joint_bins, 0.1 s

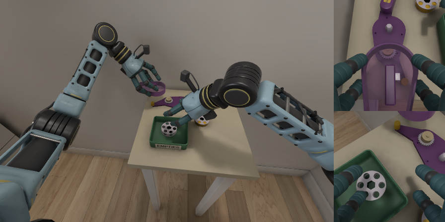R joints 69 29 -59 116 67 -78 109, 459 41 80, 33 55 -77, 86 -51 0, 62, tips 19 -39 131, 19 39 131, -19 39 131, -19 -39 131. L joints 62 26 -24 73 80 -104 36, 578 154 86, 5 -64 -76, -100 -8 0, 51, tips 19 33 131, 19 -33 131, -19 -38 131, -19 38 131. Torso joints 513. Base. Camera 133 16 414, 69 13 -71, 19 -98 0

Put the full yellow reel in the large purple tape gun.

126 133 133 119 143 129 100 145 128 128 128 128 128 128 128 128 128 128 128 128 128 128 128 128 128 128 128 117 128 128 128 128 128 128 128 128 128 128 128 128 128 128 128 128
